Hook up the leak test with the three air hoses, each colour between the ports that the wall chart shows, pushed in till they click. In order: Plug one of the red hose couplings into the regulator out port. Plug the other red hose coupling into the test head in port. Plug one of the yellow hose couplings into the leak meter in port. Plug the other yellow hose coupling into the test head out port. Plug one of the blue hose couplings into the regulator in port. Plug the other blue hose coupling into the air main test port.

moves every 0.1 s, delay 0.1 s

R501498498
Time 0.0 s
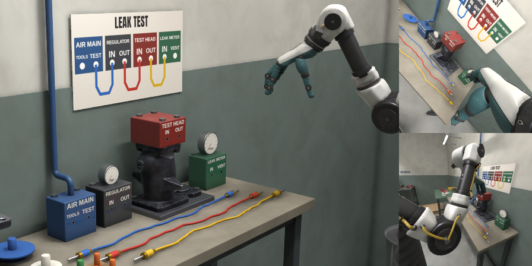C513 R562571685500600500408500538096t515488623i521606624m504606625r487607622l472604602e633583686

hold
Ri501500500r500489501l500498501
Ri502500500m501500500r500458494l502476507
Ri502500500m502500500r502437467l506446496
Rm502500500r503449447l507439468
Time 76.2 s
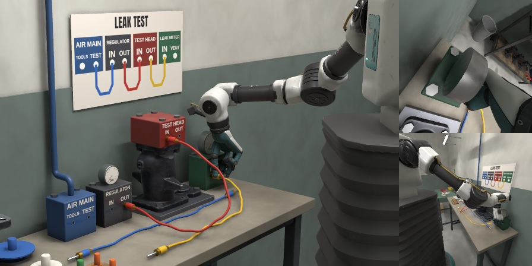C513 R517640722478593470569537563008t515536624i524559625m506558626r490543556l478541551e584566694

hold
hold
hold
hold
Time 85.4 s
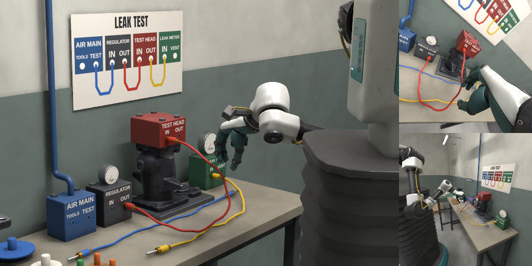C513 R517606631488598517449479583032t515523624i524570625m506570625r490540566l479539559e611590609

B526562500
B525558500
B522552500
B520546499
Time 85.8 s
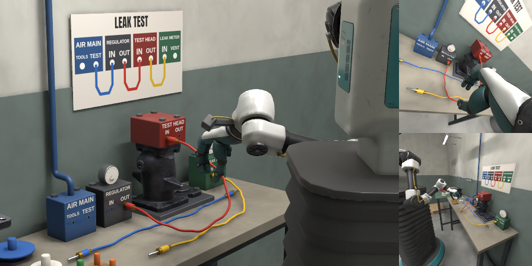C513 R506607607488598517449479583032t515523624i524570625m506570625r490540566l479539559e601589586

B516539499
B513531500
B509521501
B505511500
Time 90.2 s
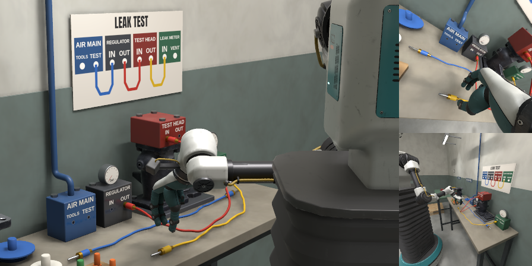C513 R484635605500600500444500583032t515523624i524570625m506570625r490540566l479539559e579589580

hold
R500499499
hold
hold
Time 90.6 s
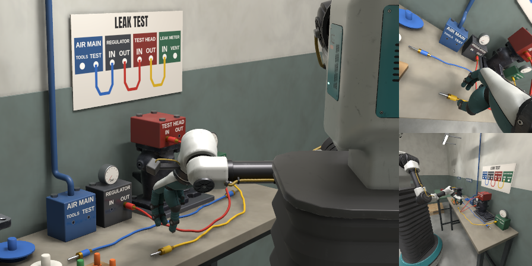C513 R484635605500600500444500583032t515523624i524570625m506570625r490540566l479539559e579589580

hold
hold
hold
hold
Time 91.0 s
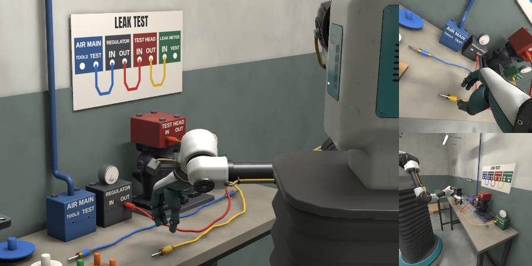C513 R484635605500600500444500583032t515523624i524570625m506570625r490540566l479539559e579589580

hold
hold
hold
hold
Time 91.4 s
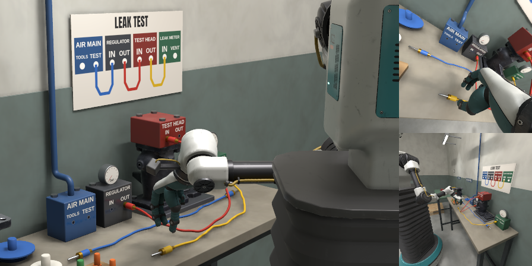C513 R484635605500600500444500583032t515523624i524570625m506570625r490540566l479539559e579589580

hold
hold
hold
hold
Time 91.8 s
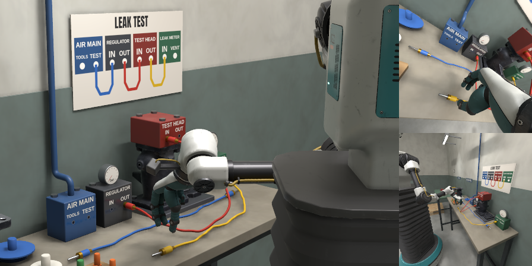C513 R484635605500600500444500583032t515523624i524570625m506570625r490540566l479539559e579589580

hold
hold
hold
hold
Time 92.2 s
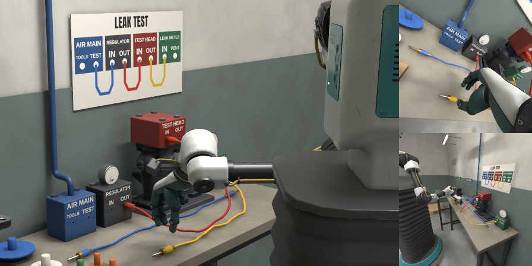C513 R484635605500600500444500583032t515523624i524570625m506570625r490540566l479539559e579589580

hold
hold
hold
hold
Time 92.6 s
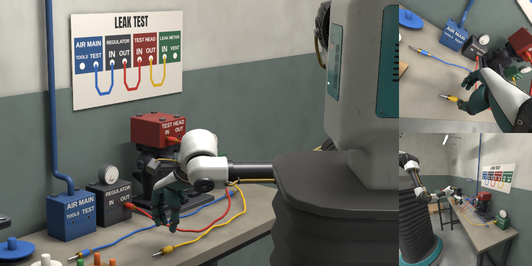C513 R484635605500600500444500583032t515523624i524570625m506570625r490540566l479539559e579589580

hold
hold
hold
hold
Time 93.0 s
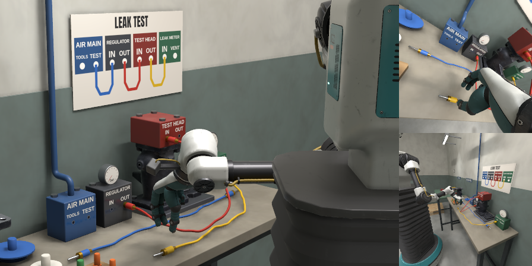C513 R484635605500600500444500583032t515523624i524570625m506570625r490540566l479539559e579589580

hold
hold
hold
hold
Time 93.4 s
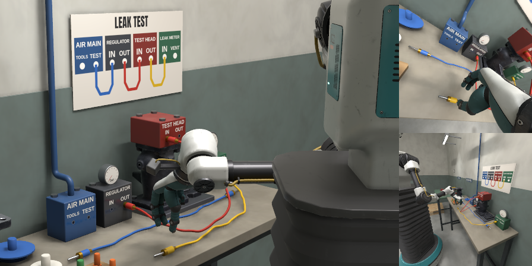C513 R484635605500600500444500583032t515523624i524570625m506570625r490540566l479539559e579589580

hold
hold
hold
hold
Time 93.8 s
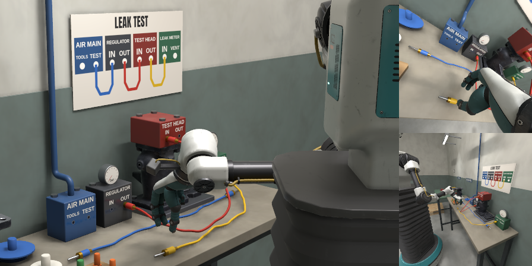C513 R484635605500600500444500583032t515523624i524570625m506570625r490540566l479539559e579589580

hold
hold
hold
hold
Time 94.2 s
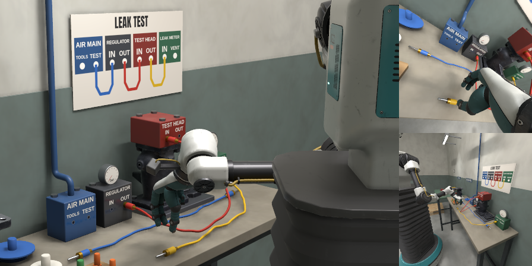C513 R484635605500600500444500583032t515523624i524570625m506570625r490540566l479539559e579589580

hold
hold
hold
hold
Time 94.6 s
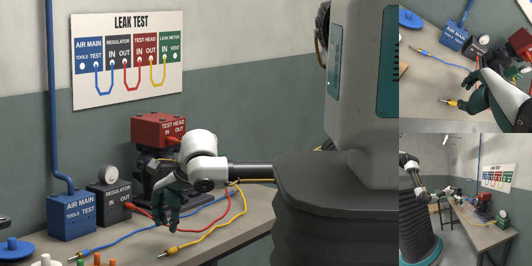C513 R484635605500600500444500583032t515523624i524570625m506570625r490540566l479539559e579589580

hold
hold
hold
hold
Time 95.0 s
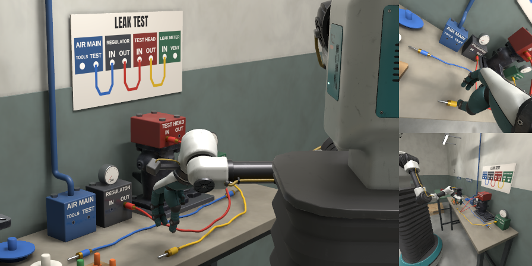C513 R484635605500600500444500583032t515523624i524570625m506570625r490540566l479539559e579589580

hold
hold
hold
hold
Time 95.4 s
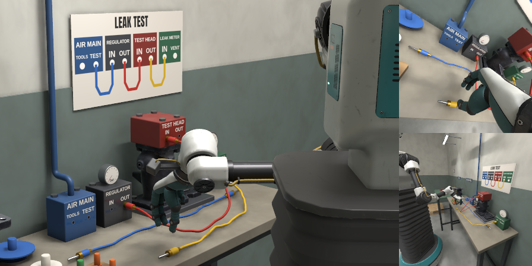C513 R484635605500600500444500583032t515523624i524570625m506570625r490540566l479539559e579589580

hold
hold
hold
hold
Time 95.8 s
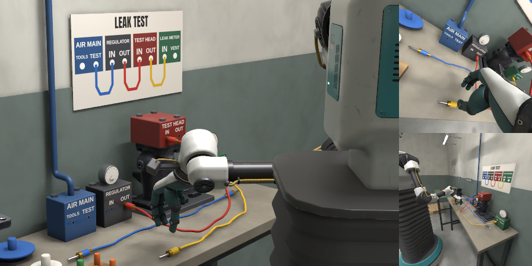C513 R484635605500600500444500583032t515523624i524570625m506570625r490540566l479539559e579589580

hold
hold
hold
hold
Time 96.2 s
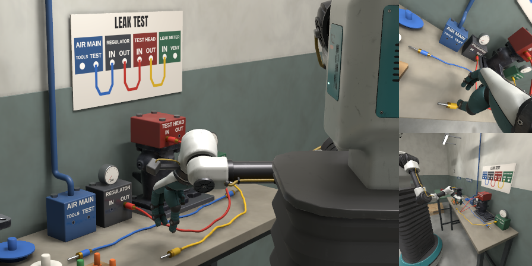C513 R484635605500600500444500583032t515523624i524570625m506570625r490540566l479539559e579589580

hold
hold
hold
hold
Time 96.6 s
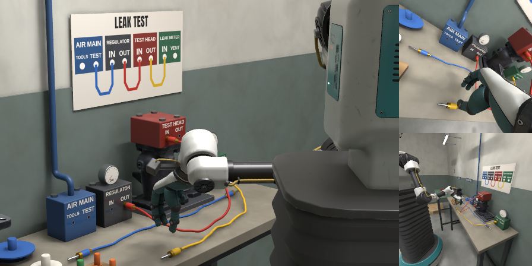C513 R484635605500600500444500583032t515523624i524570625m506570625r490540566l479539559e579589580

hold
hold
hold
hold
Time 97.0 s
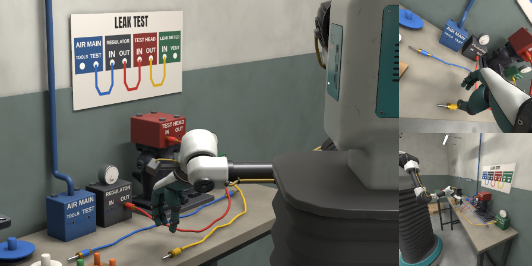C513 R484635605500600500444500583032t515523624i524570625m506570625r490540566l479539559e579589580

hold
hold
hold
hold
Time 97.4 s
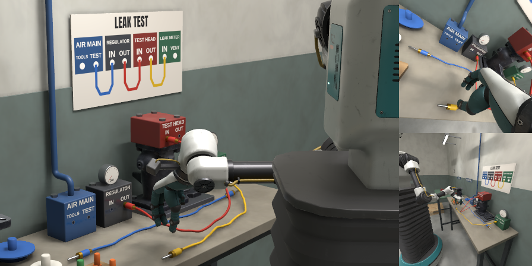C513 R484635605500600500444500583032t515523624i524570625m506570625r490540566l479539559e579589580

hold
hold
hold
hold
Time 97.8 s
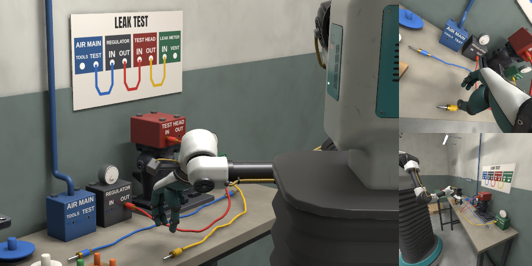C513 R484635605500600500444500583032t515523624i524570625m506570625r490540566l479539559e579589580

hold
hold
hold
hold
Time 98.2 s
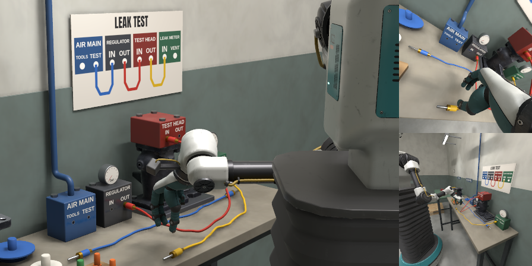C513 R484635605500600500444500583032t515523624i524570625m506570625r490540566l479539559e579589580

hold
hold
hold
hold
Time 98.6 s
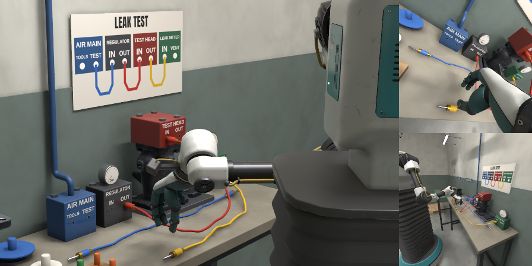C513 R484635605500600500444500583032t515523624i524570625m506570625r490540566l479539559e579589580

hold
hold
hold
hold
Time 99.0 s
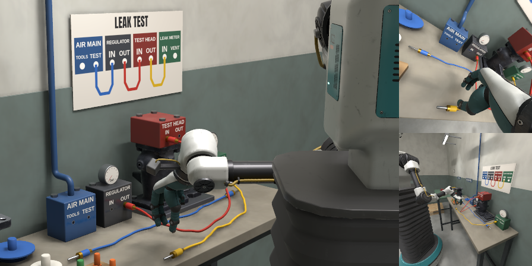C513 R484635605500600500444500583032t515523624i524570625m506570625r490540566l479539559e579589580

hold
hold
hold
hold
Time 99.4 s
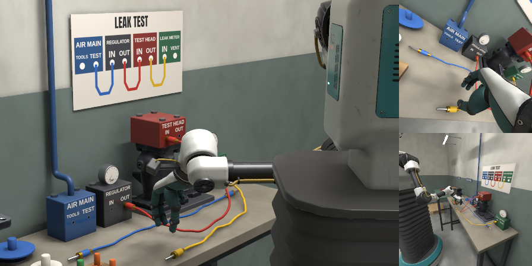C513 R484635605500600500444500583032t515523624i524570625m506570625r490540566l479539559e579589580

hold
hold
hold
hold
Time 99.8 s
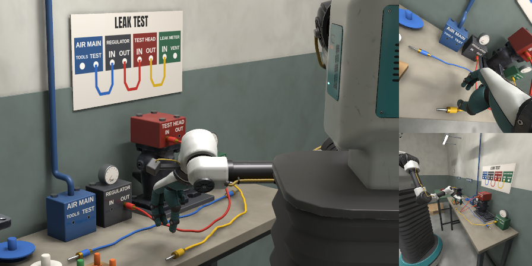C513 R484635605500600500444500583032t515523624i524570625m506570625r490540566l479539559e579589580

hold
hold
hold
hold
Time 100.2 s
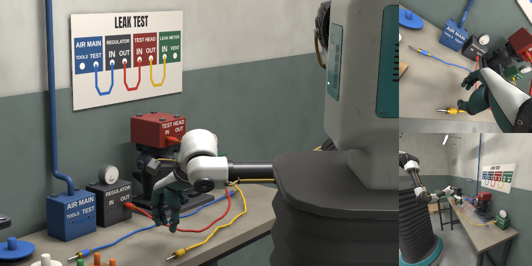C513 R484635605500600500444500583032t515523624i524570625m506570625r490540566l479539559e579589580

hold
hold
hold
hold
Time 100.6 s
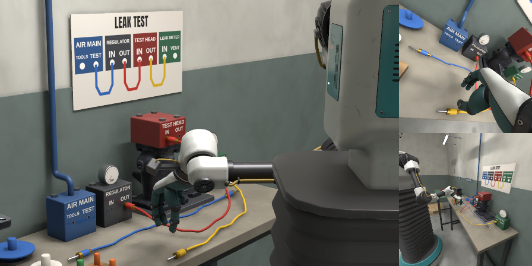C513 R484635605500600500444500583032t515523624i524570625m506570625r490540566l479539559e579589580

hold
hold
hold
hold
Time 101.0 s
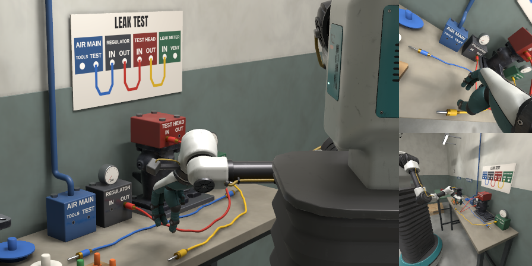C513 R484635605500600500444500583032t515523624i524570625m506570625r490540566l479539559e579589580

hold
R506503496500497500500t500503500i500499500m500499500
R513507494500493500500t501510498i499495499m500495499r500500498l500500499
R521512491500490500500t500505499i500498499m500498499r500500499l501500500
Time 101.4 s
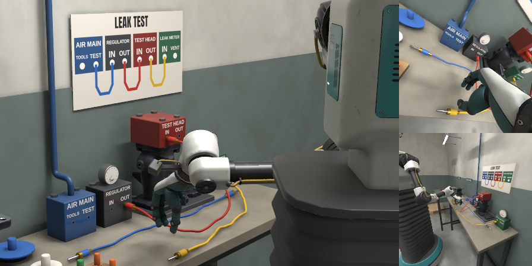C513 R487637604500600500441500580028t515527624i524569625m506569625r490540566l478539559e582588581

R524516489500488500500t500498500i500501500m500501500r500500501
R519521490500490500500i500502501r500500501l500500501
R510524494
R503521497500498500500
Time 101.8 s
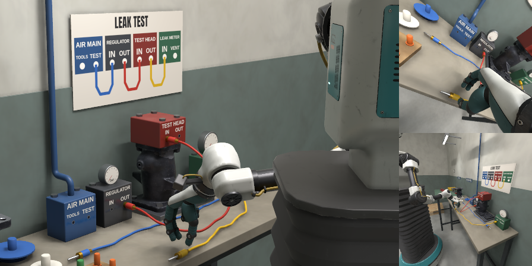C513 R494645601500600500431500572029t515525624i523569625m507569625r490540566l479539560e591587579

R500517499
R499510499
R499504500
hold
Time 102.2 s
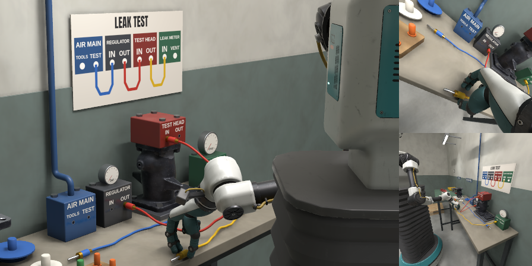C513 R494649601500600500430500572030t515525624i523569625m507570625r490540566l478539560e591588577

hold
R501500497t500504500i500495500m500496500
R503499496
R503500496t500504500i500495500m500496500
Rt500503500i500495500m500496500
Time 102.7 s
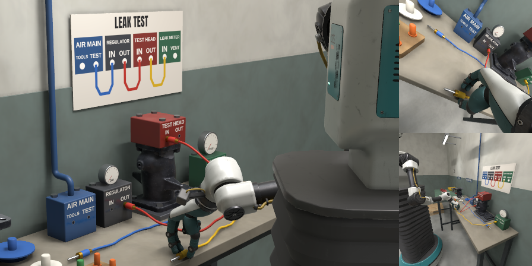C513 R495649600500600500430500572023t515528624i523565625m506566625r490540566l478539560e592588577

Rt500503500i500495500m500496500
Rt500503501i500494500m500496501
Rt499503500i500494499m500496500
Rt499504500i500494500m500495500
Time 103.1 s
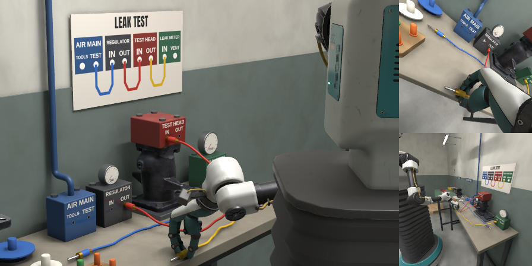C513 R495649600500600500430499572015t516531625i524560626m506562626r490540566l478539560e592588576

Rt500501500i500499500m500494500
Rm500495500
Rt502519494i498490496m499493496r500500499l501500499
Rt504537483i496481492m499486491r500500497l501500497
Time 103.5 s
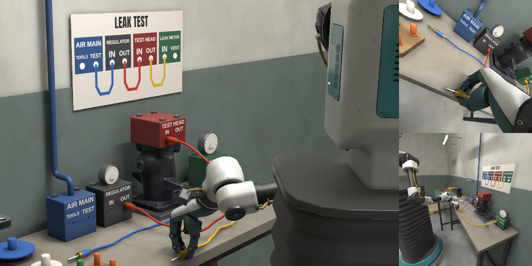C513 R495649600500600500430499572012t515531625i524558626m507557626r490540566l478539560e592588576

Rt507548471i495474487m498478486
R500497499r500500497l501500497
R500489499t507546472m497479487r500500497l500500498
R503479501501502499500m498478487l500500498
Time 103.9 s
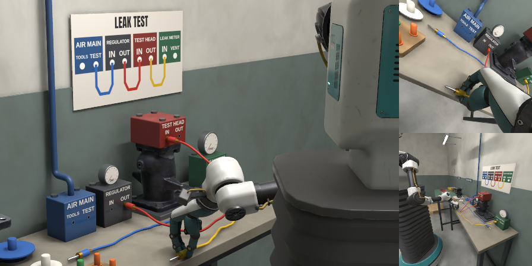C513 R495649600500600500430500572008t515535624i523558626m507557625r490540563l479539556e592588577

R513471504504505497500t507546472i495473487r500500497l500500498
R523468508507509496500
R532469511510513495500m498477487r500501497l500501498
R534470513511515495500
